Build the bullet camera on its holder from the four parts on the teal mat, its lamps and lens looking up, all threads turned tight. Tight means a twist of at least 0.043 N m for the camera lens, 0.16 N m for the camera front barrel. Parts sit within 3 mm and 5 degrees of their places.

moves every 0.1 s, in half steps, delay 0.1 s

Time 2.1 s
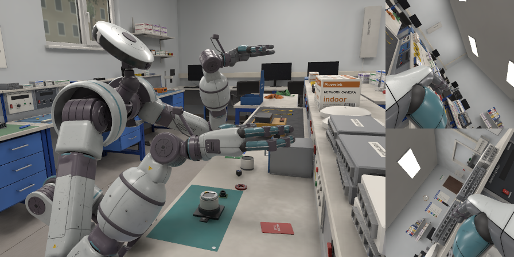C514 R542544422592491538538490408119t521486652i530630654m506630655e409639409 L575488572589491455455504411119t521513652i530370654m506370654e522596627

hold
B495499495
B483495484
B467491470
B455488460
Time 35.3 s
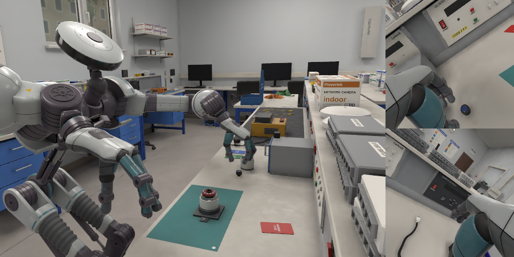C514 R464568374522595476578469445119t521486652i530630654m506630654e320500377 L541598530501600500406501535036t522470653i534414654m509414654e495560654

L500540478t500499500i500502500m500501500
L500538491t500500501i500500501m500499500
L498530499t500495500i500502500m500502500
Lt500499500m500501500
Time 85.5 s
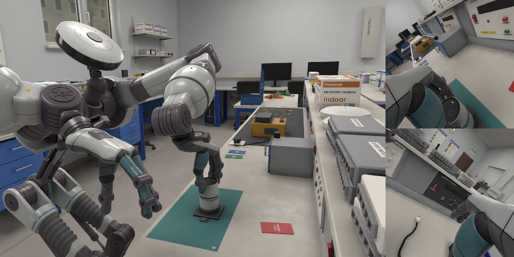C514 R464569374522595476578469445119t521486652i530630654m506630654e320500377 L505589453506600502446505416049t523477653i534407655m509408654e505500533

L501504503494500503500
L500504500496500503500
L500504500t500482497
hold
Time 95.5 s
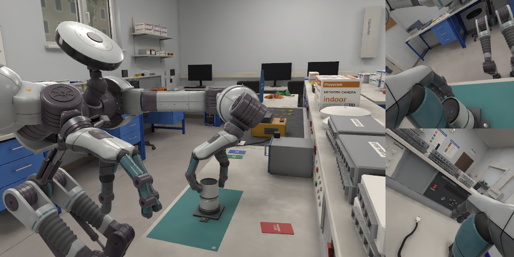C514 R464568374522595476578469445119t521486652i530630654m506630654e320500377 L506590452501600499597499523053t523481653i535407655m509408654e522544565

Lt499503500i500497500m500497500
Lt499506500i499492500m500490500
Lt498507500i499492500
Lt499504500
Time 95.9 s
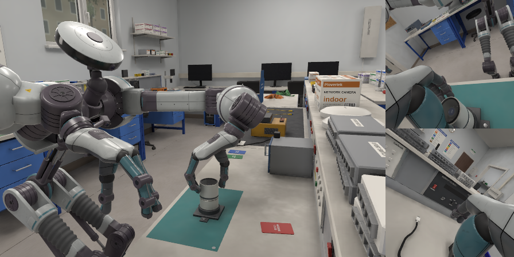C514 R464569374522595476578469445119t521486652i530630654m506630654e320500378 L506590452501600499597499523062t522485653i534402655m509402655e522543564

Lt499500500
L500500500500492500500
L500500500500452500500e504490548
L502498501500410500500
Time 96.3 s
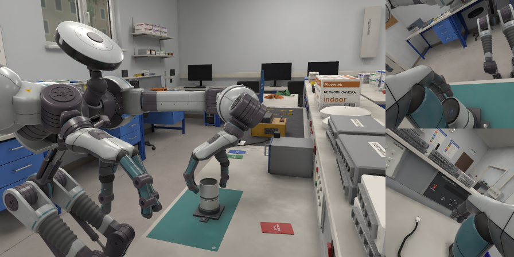C514 R464569374522595476578469445119t521486652i530630654m506630654e320500378 L506591452502600500596499529068t521487653i534398655m509398655e522543565

L504496505497398501500e502468600
L502496505497406501500
L501498503496414500500e492444575
L498500499496426500500
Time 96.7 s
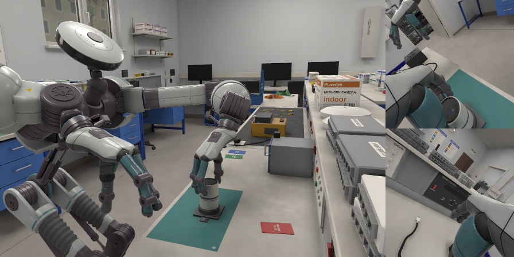C514 R464568375522595476578468446119t521486652i530630654m506630654e320500378 L507590453502600502554498584068t521486653i534398655m509398654e523536583

L500498500496434500500
L499498502497436501500e489434526
L501498503497436501500
L499498502498438499500e492460507
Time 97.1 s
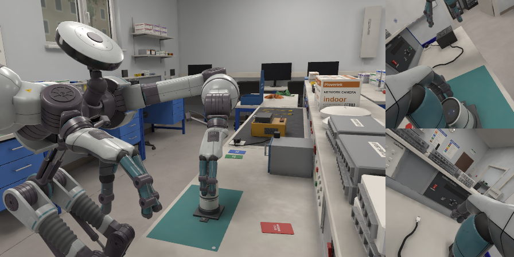C514 R464569374522595476578469445119t521486652i530630654m506630654e320500378 L507590453501600501506499600068t521486653i534398655m509398654e521523590

L499498502498438499500
L499500502498438499500
L500500500498434499500
L500500500499426497500e499480459
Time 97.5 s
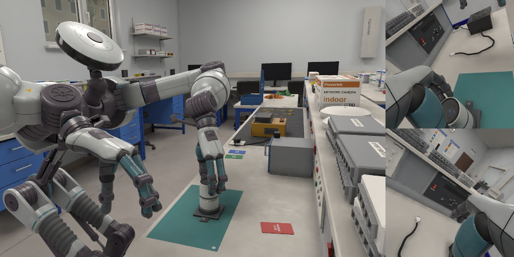C514 R464568374522595476578469445119t521486652i530630654m506630654e320500378 L507590453500600500455500589068t521486653i534398655m509398654e519516589

L500498500501422498500e498472444
L497500501501412498500
L497500501501400498500e494478400
L498500499501392498500e488478381
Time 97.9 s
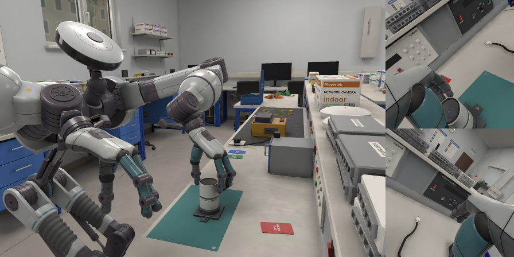C514 R464568374521595476578469445119t521486652i530630654m506630654e320500377 L507590453500600499415501552068t521486653i534398655m509398654e519513580

L498500499503386499500e482482371
L496500498504382497500
L496500498505382498500t500499500e472488377
L496502500504382500500t500496500i500504500m500504500e456458382
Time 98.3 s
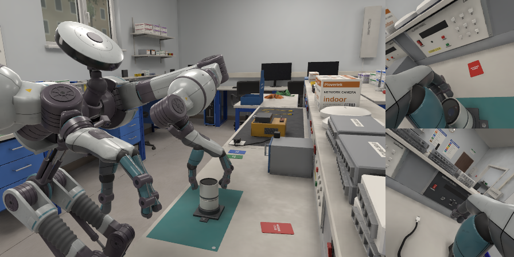C514 R464568374521595476578469445119t521486652i530630654m506630654e321500377 L506590453501600497404500471068t521486653i534398655m509398654e516511556

L496500498504382500500t500495500i500505500m500505500e449442399
L496498498505412498500t500495500i500505500m500505500e456452425
L499496497504460500500t500496500i500505500m500505500
L502498501502490501500t500496500i500505500m500505500
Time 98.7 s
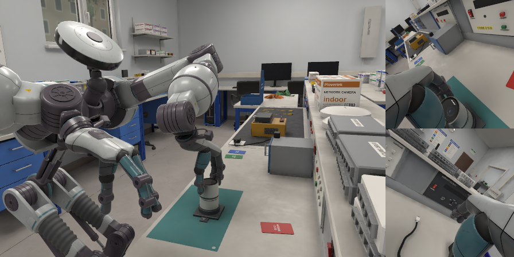C514 R464569374521595476578469445119t521486652i530630654m506630654e320500377 L506590453502600499446500416058t521481653i534403655m509403655e507502536

Lt500496500i500505500m500505500
Lt500496500i500500499m500505500
L498502499t500501500i500499500m500505500
L500502500501528498500t500496499i500503499m500502499
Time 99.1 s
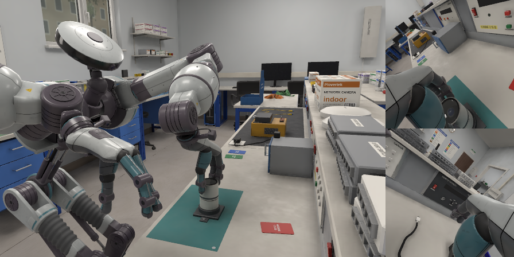C514 R464568374522595476578469445119t521486652i530630654m506630654e320500378 L506590453501600499448500415053t521480654i534406654m509408655e507501535

L502502501501570498500t501489498i499507499m500505498
L502500501500596500500t501482497i499510499m500508498
L502500501500602500500t501482497i499509499m500508498
L502500501498604499500t501482497i499509499m500509498e529510595
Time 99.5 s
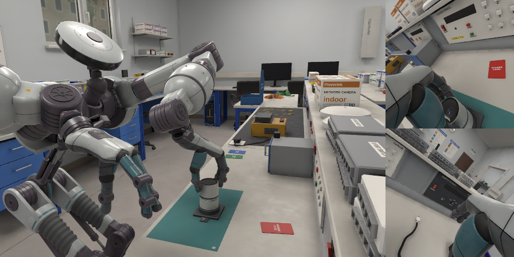C514 R464568374522595476578469445119t521486652i530630654m506630654e320500378 L506590453501600500412501452050t522479653i534408654m509409654e508499542

L502500501497604501500e538534613
L503500499497604501500i499509499
L503500499497604501500e522522618
L501500498497602501500
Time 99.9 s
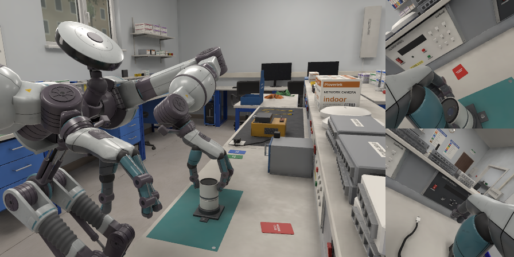C514 R464568374522595476578468446119t521486652i530630654m506630654e320500378 L507591453502600501407502536050t521479653i534408655m509409654e516504569

L501500498497598501500e511528603
L501500498498590504500
L501500498498578504500e504522565
L501500498496570503500
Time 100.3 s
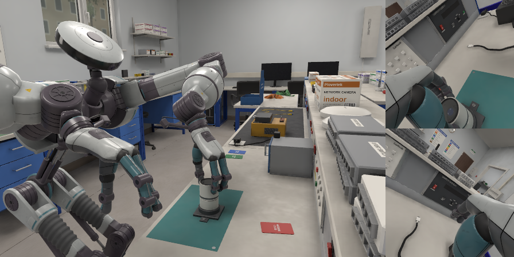C514 R464568374522595476578469446119t521486652i530630654m506630654e320500378 L507591453503600501444501583050t521479653i534408655m509409654e517507583

L501500498498564504500
L501500498498562504500
L501500498499560502500
L501500498499558502500e515570506
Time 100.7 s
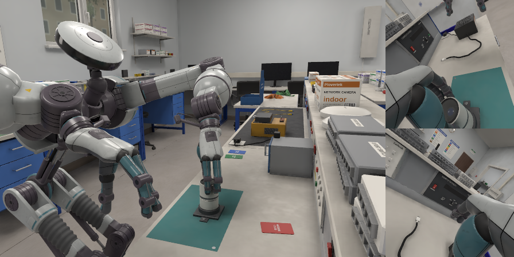C514 R464568374522595476578469445119t521486652i530630654m506630654e320500378 L507591453502600500489501599050t521479653i534409655m509409654e518512590

L501500498501562503500e521606500
L501500498501566503500
L501500498502568501500
L499500497502576501500
